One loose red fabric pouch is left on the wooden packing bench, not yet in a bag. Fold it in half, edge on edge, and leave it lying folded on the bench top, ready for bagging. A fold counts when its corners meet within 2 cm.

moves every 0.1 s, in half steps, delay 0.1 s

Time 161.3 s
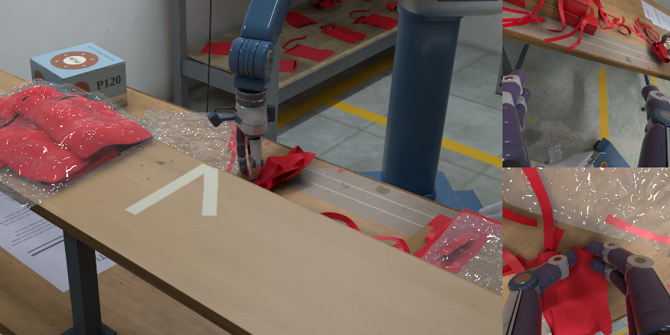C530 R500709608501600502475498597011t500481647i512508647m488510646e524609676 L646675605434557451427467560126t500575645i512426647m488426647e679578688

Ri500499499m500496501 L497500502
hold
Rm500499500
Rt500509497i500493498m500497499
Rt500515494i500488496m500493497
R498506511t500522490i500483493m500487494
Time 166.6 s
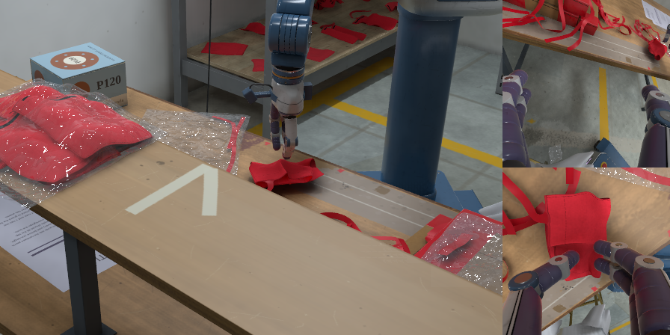C530 R519695604501600507480493598013t500485645i512515647m488515647e534598675 L645676604434557451427467560126t500575645i512426647m488426647e679578688

R547502504507506495500t500505500i500495500m500495500
R544504503505504497500t500503499i500497499m500498499
R541514503503504498500t500510496i500492497m500492497
R536526502t500504499i500496499m500497499
R523528501t500508497i500493498m500494498
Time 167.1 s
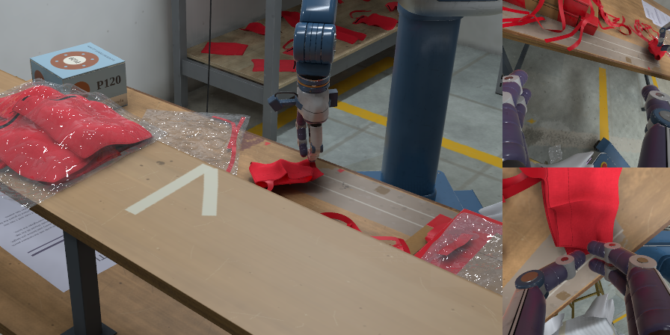C530 R531699603503599511483490598000t500494643i512507645m488507645e541600671 L645676604434557451427467560126t500575645i512426647m488426647e679578688

R510522503t500495503i500503502m500502502
R500518507
R496516508t500495502i500504501
R499516508
R500514507
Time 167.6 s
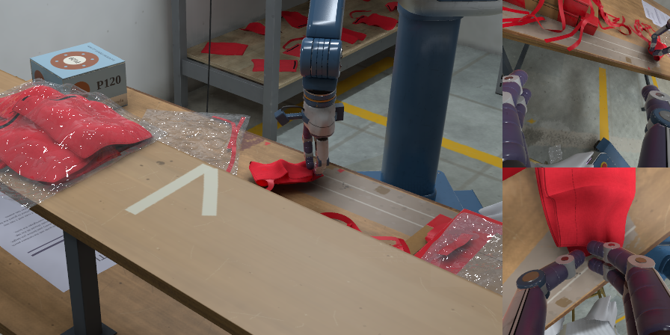C530 R533705603504599511483490598002t500490646i512509646m488509647e543603669 L645676604434557451427467560126t500575645i512426647m488426647e679578688

R500510507
hold
hold
hold
hold
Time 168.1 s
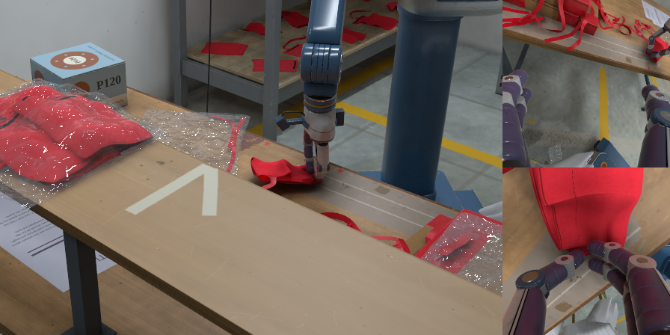C530 R533706603504599511483490598003t500490645i512510646m488509647e543604669 L645676604434557451427467560126t500575645i512426647m488426647e679578688

hold
hold
hold
hold
hold
hold
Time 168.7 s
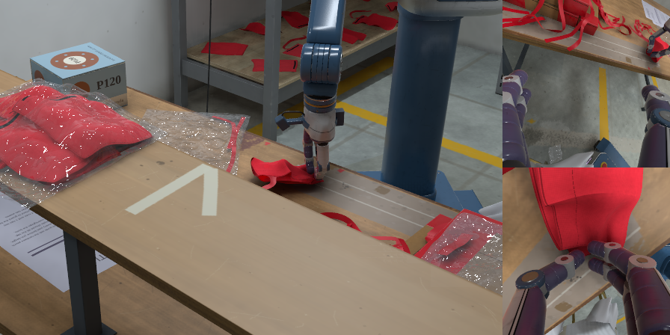C530 R533706603504599511483490598003t500490645i512510646m488509647e543604669 L645676604434557451427467560126t500575645i512426647m488426647e679578688

hold
hold
hold
hold
hold
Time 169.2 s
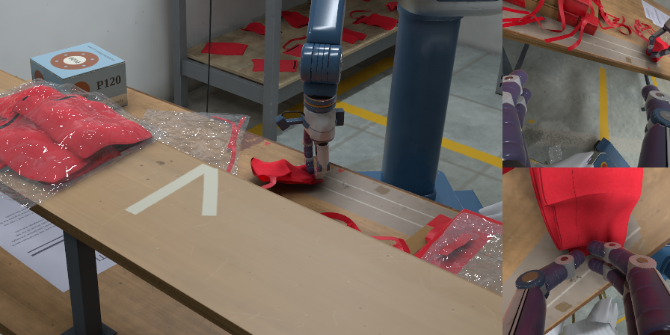C530 R533706603504599511483490598003t500490645i512510646m488509647e543604669 L645676604434557451427467560126t500575645i512426647m488426647e679578688

hold
R497502507504500502500
R499512506510500503500
R500522507510500503500
R501524509
R501522512
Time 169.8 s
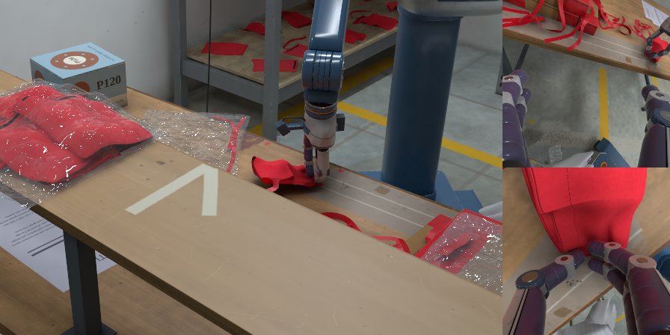C530 R533709602502599516483485597001t500491644i512510646m488509647e545610666 L645676604434557451427467560126t500575645i512426647m488426647e679578688

R499524516t500497502
R498520514503502500500t500495503i500500501
R497518512t500494503
Rt500493504
R497518512t500492504
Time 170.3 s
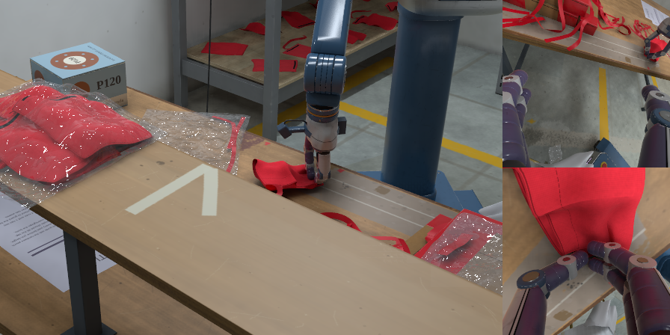C530 R533710602501599516483485597000t500494643i512509646m488509647e545610666 L646675605434557451427467560126t500575645i512426647m488426647e679578688

Rt500491505i500501502
R497518512t500490505
hold
Rt500489505
Rt500488505
R497518512502500499500t500485505i500505502m500502500
R496520515499500498500t500484505i500505501
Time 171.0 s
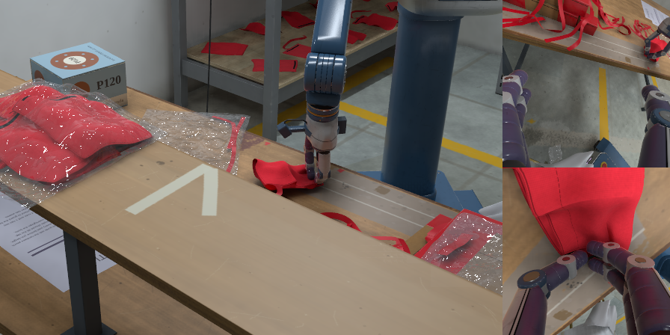C530 R533709603502599515483485597000t500493644i512509647m488510647e545610666 L646675605434557451427467560126t500575645i512426647m488426647e679578688

R496522515496502498500t500481504i500508501m500504500
R494522516496502498500t500480505i500509502
R494520516496502498500t500477505i500511502m500505500
R494520516t500477505i500512502
R495522513499500498500t500475504i500513501m500505500
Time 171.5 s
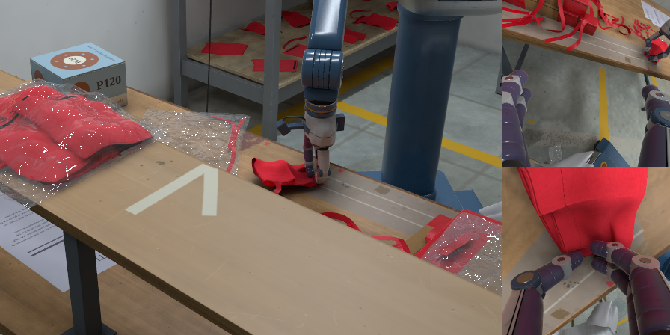C530 R533709604503599510483491598012t500486644i512515646m488515647e543606668 L646675605434557451427467560126t500575645i512426647m488426647e679578688

R495522513499500498500t500475504i500511501m500503500
R495522513t500474504i500512501m500504500
R494520512500502500500t500475504
R495522511t500474504i500510501m500504500
R495522511t500476504
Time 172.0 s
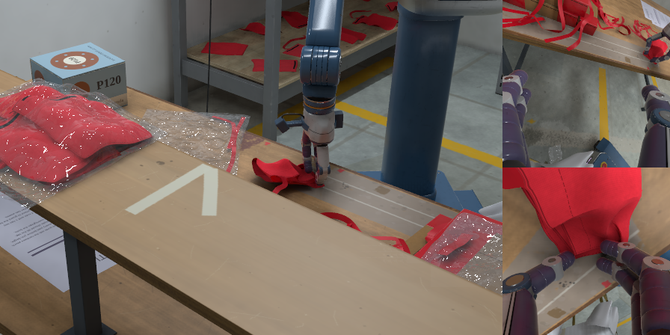C530 R533709606503600507483494598029t500477644i512525646m488520647e541603670 L646675605434557451427467560126t500575645i512426647m488426647e679578688

R493522510502500499500t500475504i500509501m500505500
R493522510
Rt500490503i500503501m500498500
R495522506t500497502i500500501
R495522506t500499501
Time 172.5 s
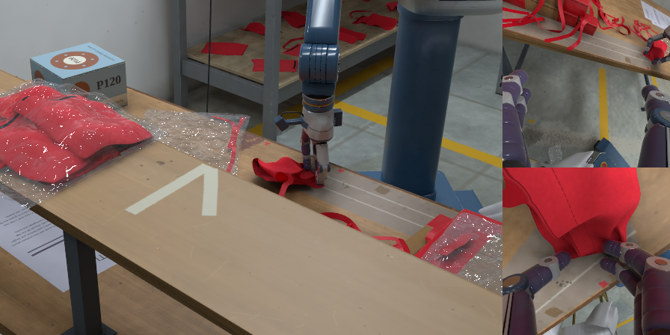C530 R533709606504600505483495598033t500475644i512526646m488522647e540601671 L646675605434557451427467560126t500575645i512426647m488426647e679578688

hold
Rt500498501i500499500
R494522509503502500500
hold
hold
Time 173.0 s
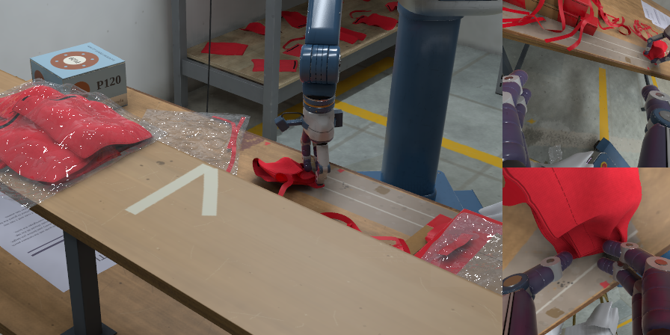C530 R533709606503600505483495598031t500476643i512526646m488520647e540601671 L646675605434557451427467560126t500575645i512426647m488426647e679578688

hold
hold
hold
R494520512t500497502m500501500
R492520513i500500501m500503500
R493520515t500494502i500503501m500508500
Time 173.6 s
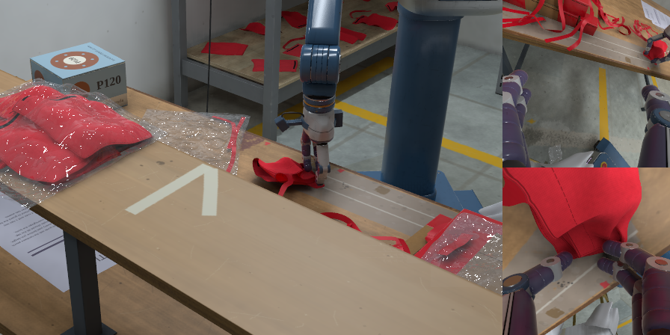C530 R533709606503600505483495598031t500475644i512526646m488521647e540601671 L646675605434557451427467560126t500575645i512426647m488426647e679578688

R492520516t500496502i500501501m500506500
R493520517t500491502i500507501m500509500
R493520517503500500500t500493503i500506502m500503500
R493520517t500487502i500513501m500506500
R493520517504502499500t500490503i500511502m500501500
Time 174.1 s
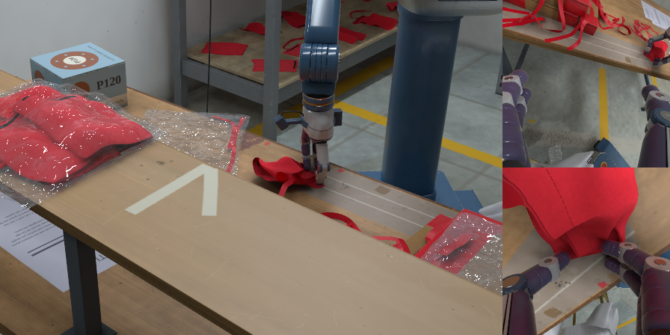C530 R533709607503600504482497598038t500472644i512525645m488530647e539599672 L646675605434557451427467560126t500575645i512426647m488426647e679578688

R493522517504502499500t500484502i500519502m500506500
Rt500484502i500518501
R493522515t500484502i500519501
Rt500484502i500517501
hold
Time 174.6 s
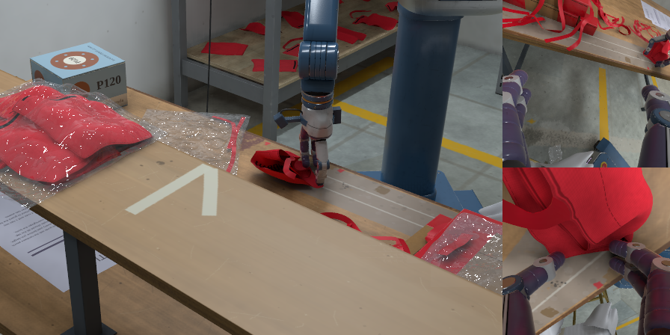C530 R533709609504600503483497598054t500465645i512538646m488535647e538599673 L646675605434557451427467560126t500575645i512426647m488426647e679578688

Rt500485502
Ri500509501
Rt500484501i500508501
Ri500507501
Rt500484501i500506501
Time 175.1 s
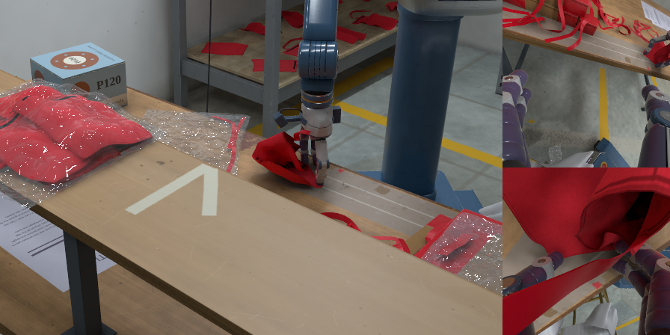C530 R532709609504600503483498598057t500464645i512540646m488536647e538599673 L646675605434557451427467560126t500575645i512426647m488426647e679578688

Rt500494502i500503501m500499500
Rt500499501i500499500
Rt500500501
Ri500498500
Rt500499501
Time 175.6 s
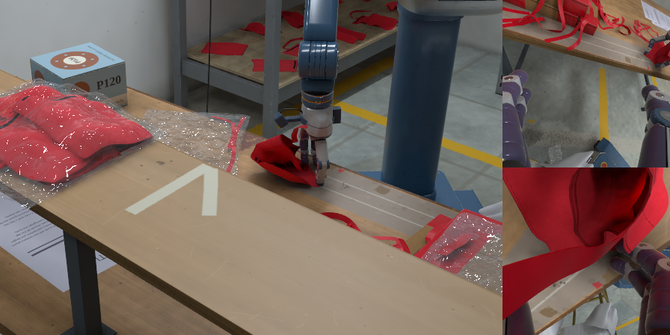C530 R533709609504600503483497598057t500465645i512542646m488535647e538599673 L646675605434557451427467560126t500575645i512426647m488426647e679578688

Rt500499501
hold
hold
hold
hold
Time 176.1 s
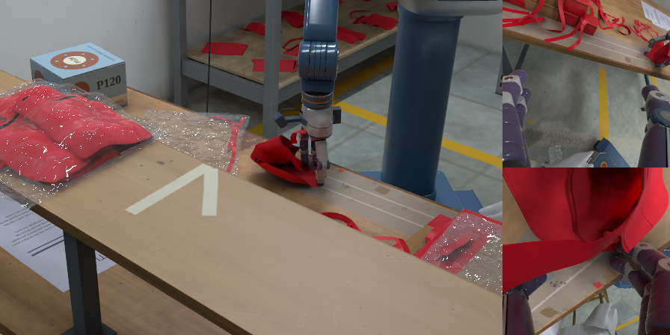C530 R533709609504600503483497598057t500465645i512542646m488535647e538599673 L646675605434557451427467560126t500575645i512426647m488426647e679578688

hold
hold
hold
R493520507t500502500i500495500m500497499
R495518506t500508500i500490500m500492499
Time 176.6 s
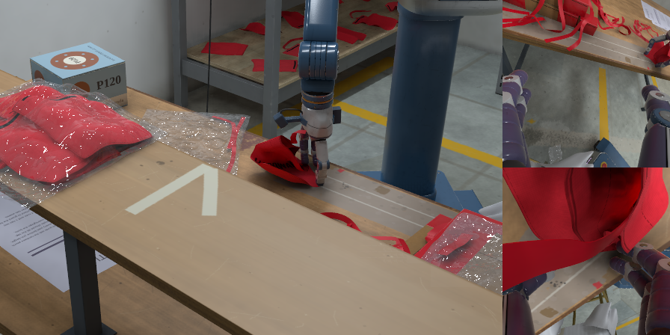C530 R533709609504600503483497598056t500465644i512541646m488534647e538599673 L646675605434557451427467560126t500575645i512426647m488426647e679578688

R493516505504502499500t500515498i500485499m500488498
Rt500517497i500484499m500487498
R493516507t500517496i500486498m500489497
R496514505t500513497i500487499m500490498
Rt500508499i500489500m500492499
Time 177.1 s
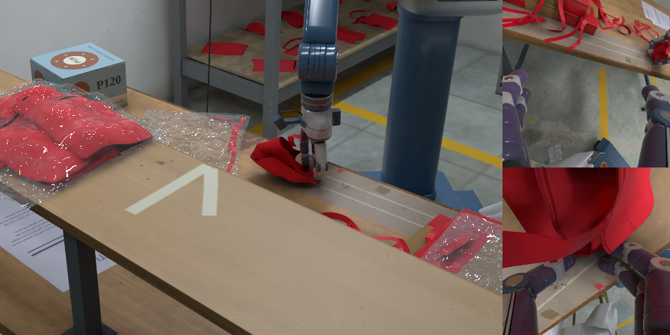C530 R532710608504600505483495598021t500484641i512525643m488518643e539600672 L645675605434557451427467560126t500575645i512426647m488426647e679578688

R497510500t500504500i500493501m500495500
R497510500500500500500t500500502m500498501
R497512500t500487505i500504504m500510503
R498512501t500487505i500503504m500508503
R498514501502500499500t500485505i500503505
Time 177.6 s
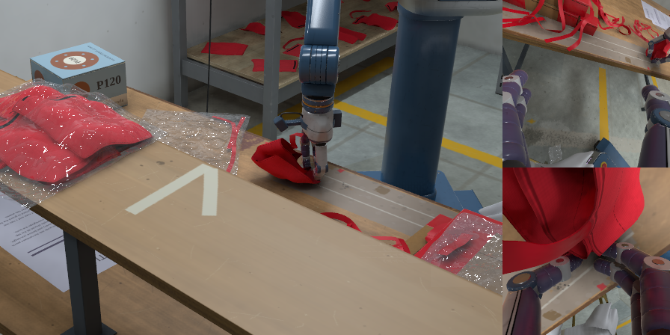C530 R533710607503600506483495598019t500485642i512521644m488520646e540601671 L646675605434557451427467560126t500575645i512426647m488426647e679578688

Rt500482504i500507504m500506501
R498516504t500481504i500508503
R496516505t500481504i500509503
Rt500482504i500509503
Rt500482504i500509503
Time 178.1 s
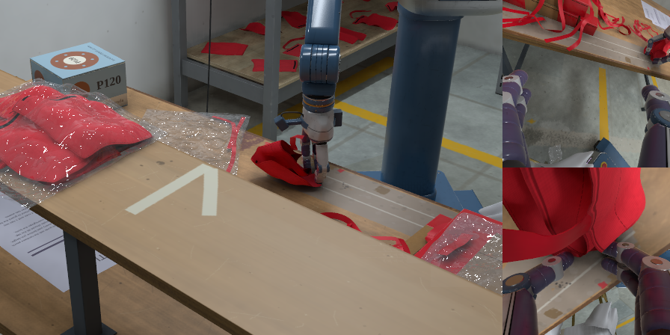C530 R533709607503600506483495598032t500476644i512524647m488526647e540601671 L646675605434557451427467560126t500575645i512426647m488426647e679578688

R497516507t500483503i500509502
R496516505502502499500t500484503
R496518505t500485503
hold
hold
Ri500504501
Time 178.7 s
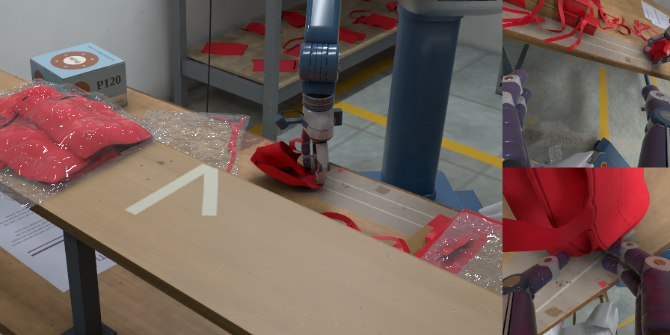C530 R533709607504600505483496598039t500472645i512528648m488526647e540601671 L646675605434557451427467560126t500575645i512426647m488426647e679578688

R497502502500500500500i500504500m500501500
R495504503503500500500t500487502i500503500
R495504506
R494498509t500502499i500496499m500497499
R496492508t500514497i500489498m500491498
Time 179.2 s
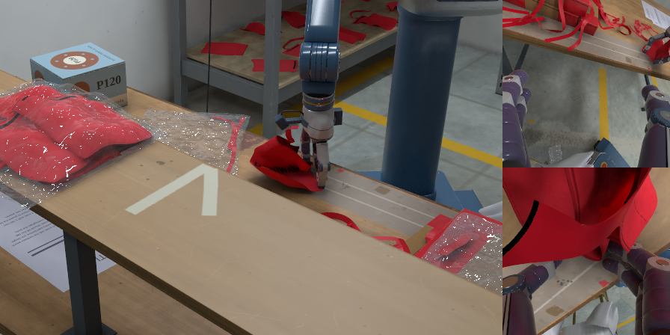C530 R533709607504600505483495598049t500463647i512531647m488526647e539600672 L646675604434557451427467560126t500575645i512426647m488426647e679578688

R496484505t500523494i500485496m500487497
R499476506t500521494i500486496m500488497
R503470508t500497501i500505501m500507502
R510468510
R514468510
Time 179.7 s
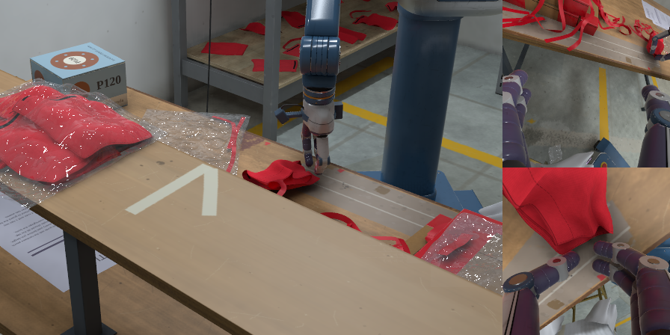C530 R533704607504600506483495598023t500480643i512520645m488519645e540596673 L645675604434557451427467560126t500575645i512426647m488426647e679578688

R516472508i500504501
R509482509m500502500
hold
R496498505
hold
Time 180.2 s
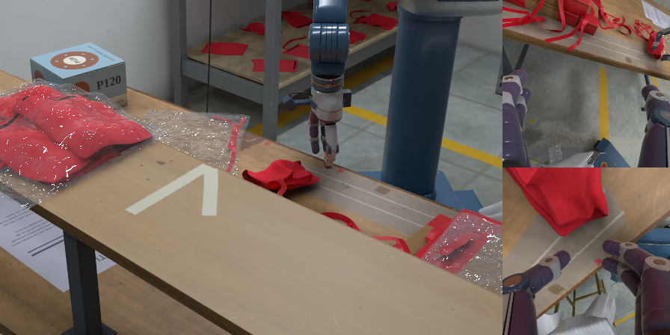C530 R536699608504600506483495598037t500473645i512526647m488526647e541593674 L645676604434557451427467560126t500575645i512426647m488426647e679578688

hold
hold
hold
hold
hold
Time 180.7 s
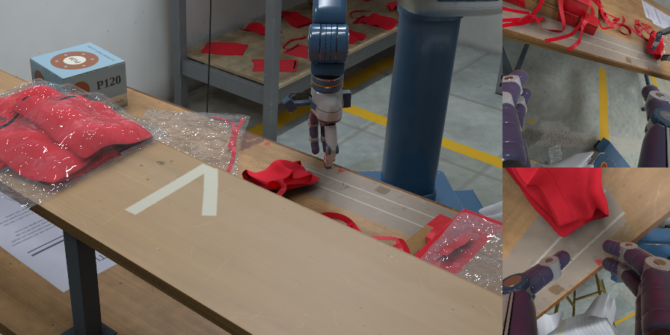C530 R536700607504600506483495598037t500473645i512526647m488526647e541593674 L645676604434557451427467560126t500575645i512426647m488426647e679578688

R497498507
hold
hold
R490494497495498496500t500505500i500495500m500494500
R486492488491496491500
R483492483489494491500t500505500i500495500
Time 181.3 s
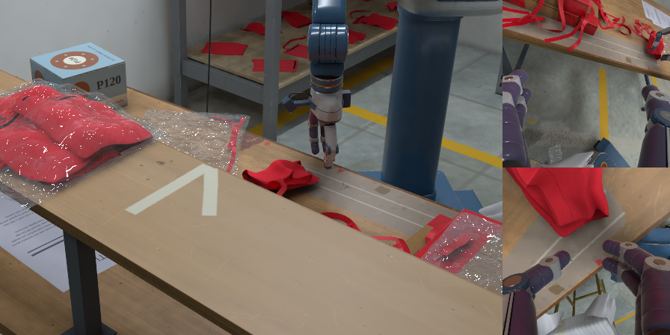C530 R536699606506600504481497598032t500475645i512524647m488524647e539594675 L645676604434557451427467560126t500575645i512426647m488426647e679578688

R483494483490492493500t500505500i500495500m500494500
R484496484492494496500t500505500i500495500m500494500
R488502487495498496500t500505500i500495500m500494500
R490508485t500505500i500495500m500494500
R491512487t500505500i500495500m500494500
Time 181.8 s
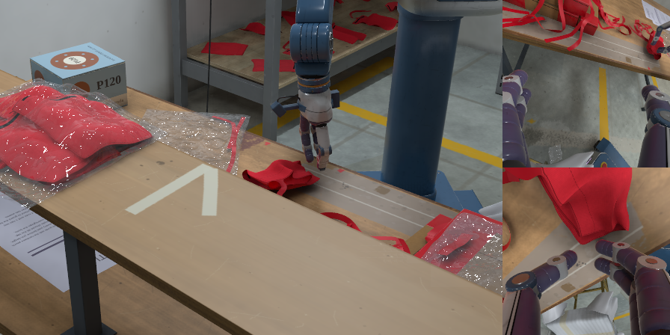C530 R532699600512599498477505597017t500482645i512517647m488515647e537598673 L645676604434557451427467560126t500575645i512426647m488426647e679578688

R495514493t500505500i500495500
R497514502t500501500i500499500m500499500
R499516508498500501500t500505498i500496498m500495498
R501516509t500501500i500499500m500499500
R503516510t500506498i500495498m500495498
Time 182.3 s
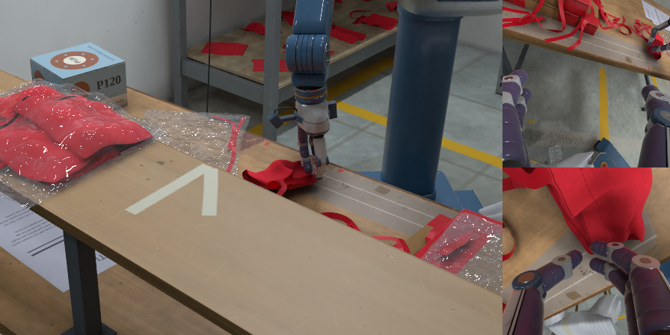C530 R532704598512599498477505597005t500488645i512512646m488509646e538602671 L645676604434557451427467560126t500575645i512426647m488426647e679578688

R503516508t500510496i500491497m500492497
R501514509t500514493i500489495m500488495
R501510509t500498501i500501501m500501501
R499504508t500493504i500505503m500506502
Rm500506502
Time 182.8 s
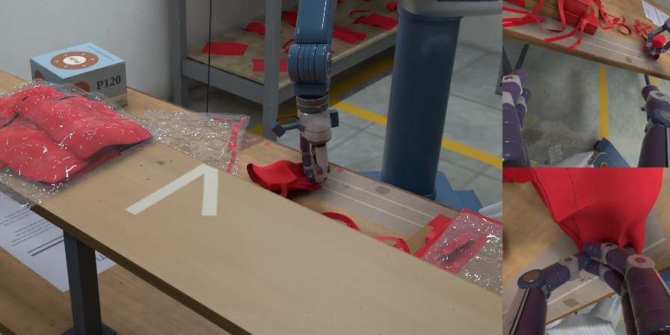C530 R533708598512599497477505597000t500494643i512506644m488505645e539604670 L645676604434557451427467560126t500575645i512426647m488426647e679578688

hold
hold
hold
R499502506
R500512507
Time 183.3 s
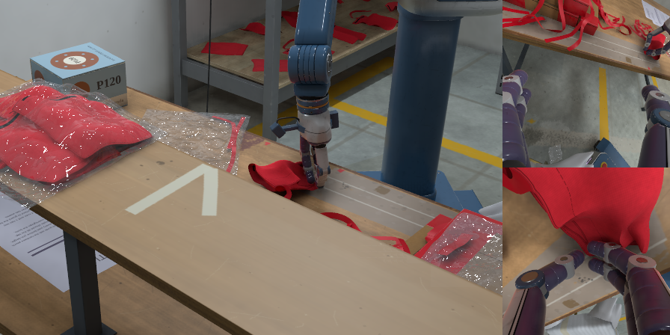C530 R533708598512599497477505597003t500489646i512509646m488509646e539604670 L645676604434557451427467560126t500575645i512426647m488426647e679578688

R502518506
R500518507
Ri500503502
R497512507i500505503
hold
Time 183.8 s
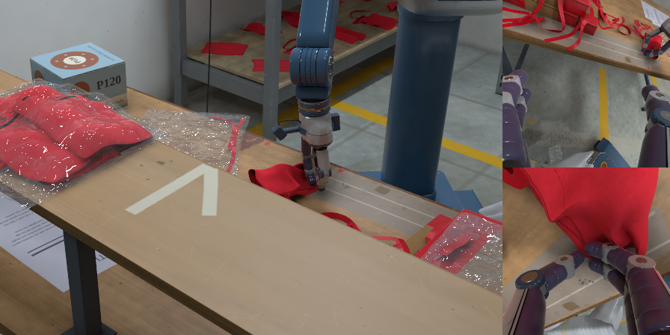C530 R533709598511599496477506597001t500490645i512506644m488509646e540605670 L646675605434557451427467560126t500575645i512426647m488426647e679578688

R497514507i500506504
Ri500507504
Rt500498500i500508505
hold
Ri500509505
Ri500510506
R496500505t500501500i500511506
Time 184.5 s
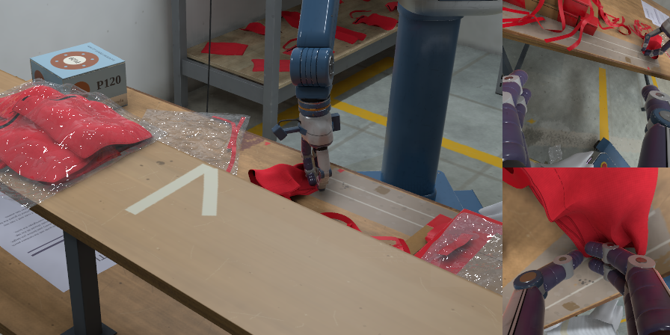C530 R534709598511599497477506597003t500488645i512507644m488509646e540605670 L646675605434557451427467560126t500575645i512426647m488426647e679578688

R497498507i500512506
R497496507i500511505
R497490510
R495484511i500509503
R494478509i500505501
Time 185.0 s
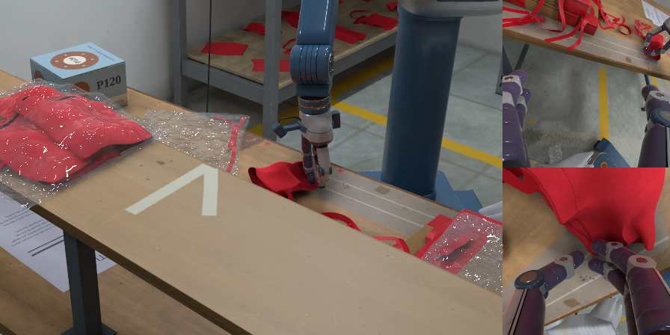C530 R533707598511599497477505597007t500489645i512517650m488509646e539603670 L645676604434557451427467560126t500575645i512426647m488426647e679578688

R495472506i500497498
R497468507i500493496
R500466514i500493496
R500468524i500495498
R496472535
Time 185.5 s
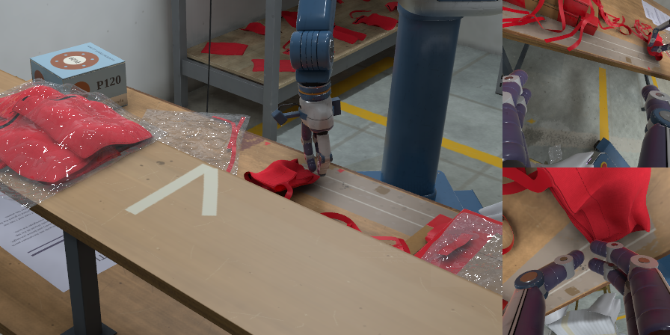C530 R534700600512599497477506597004t500489645i512511647m488509646e538597673 L645676604434557451427467560126t500575645i512426647m488426647e679578688

R493478545
R492484537
R495492523
hold
hold
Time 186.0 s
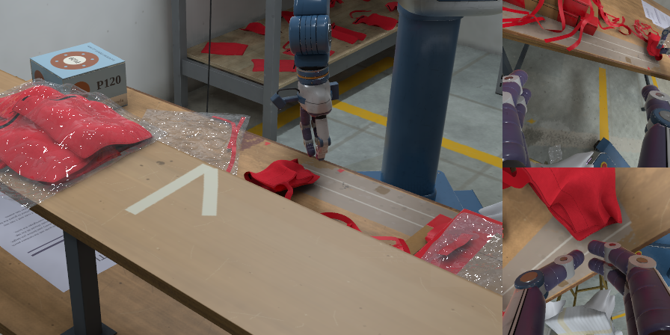C530 R533697606512599497477506597004t500489645i512510647m488509646e534592678 L645676604434557451427467560126t500575645i512426647m488426647e679578688

hold
hold
hold
hold
hold
R479480498499492513500t500495500i500505500m500506500
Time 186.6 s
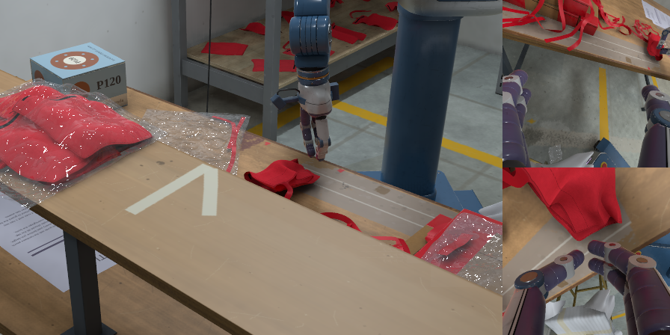C530 R533697606512599497477505597004t500489645i512510647m488509646e534592678 L645676604434557451427467560126t500575645i512426647m488426647e679578688

R460464492499484526500t500483500i500517500m500517500
R452454488497482534500t500474500i500522500m500523500
R452458488496482532500t500468501i500529501m500529501
R449466487492480530500t500467500i500534500m500534500
R444474483489478530500i500527499m500527499
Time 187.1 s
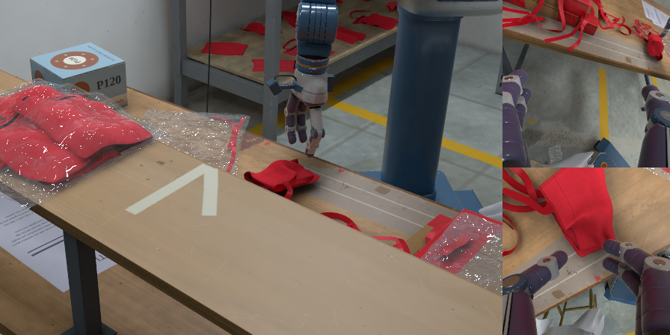C530 R523689601490599495462501593060t500459646i512536648m488536647e536588679 L645676604434557451427467560126t500575645i512426647m488426647e679578688

R443482482487478526500t500487499m500516499
R440484481484478526500i500507499
R441484483484478526500
R441484483484476526500m500501500
R442488480486476525500
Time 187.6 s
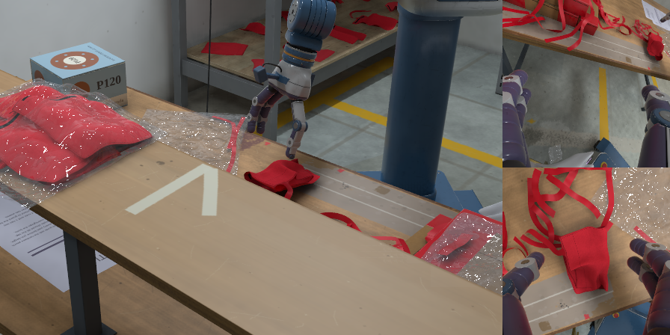C530 R508684594470593478443501582099t500441646i512558647m488557647e532588682 L645676604434557451427467560126t500575645i512426647m488426647e679578688

R438490475483478524500
R436496472481478521500
R435498470480476520500
R435500470480474520500
R439500473480476520500
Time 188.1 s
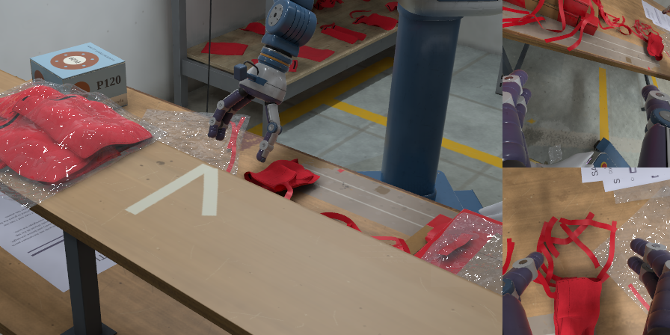C530 R492683585461581457426500568100t500441646i512558647m488558647e525593683 L645676604434557451427467560126t500575645i512426647m488426647e679578688

R461500486487486512500
hold
hold
hold
hold
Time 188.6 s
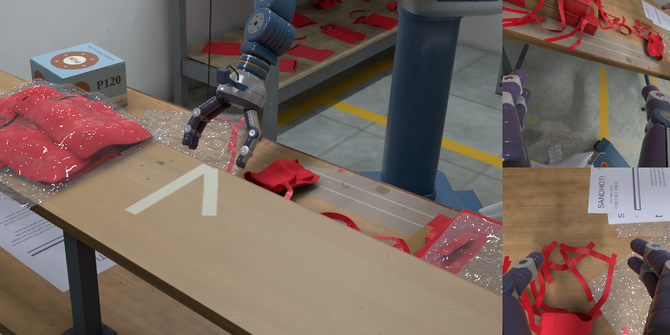C530 R485683580460575448420500561100t500441646i512558647m488558647e523596683 L645676604434557451427467560126t500575645i512426647m488426647e679578688

hold
hold
R502500513
hold
hold
hold
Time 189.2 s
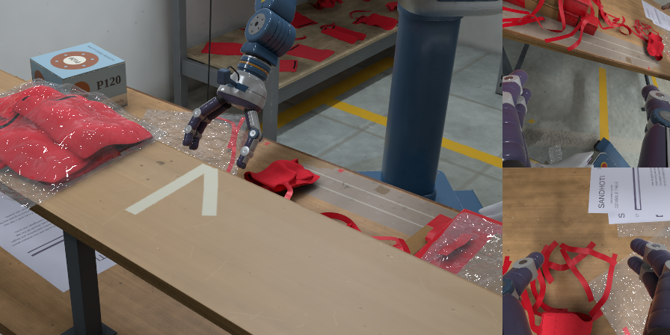C530 R485683580460575447421500561100t500441646i512558647m488558647e523596682 L645676604434557451427467560126t500575645i512426647m488426647e679578688

hold
hold
hold
hold
hold
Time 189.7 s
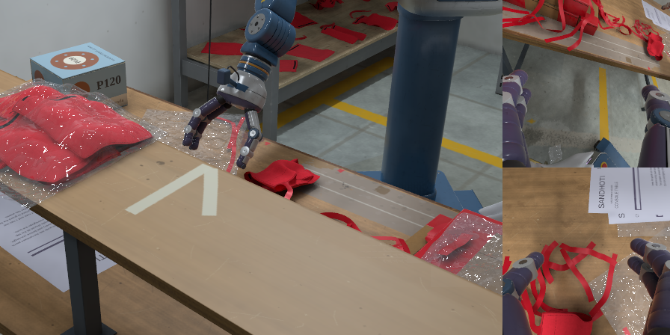C530 R485683580460575447421500561100t500441646i512558647m488558647e523596682 L645676604434557451427467560126t500575645i512426647m488426647e679578688

hold
hold
hold
hold
hold
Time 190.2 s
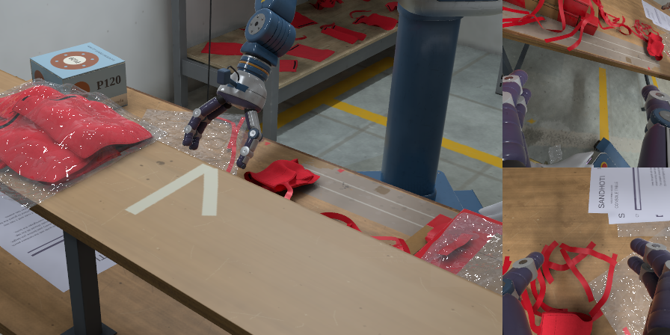C530 R485683580460575447421500561100t500441646i512558647m488558647e523596682 L645676604434557451427467560126t500575645i512426647m488426647e679578688

done
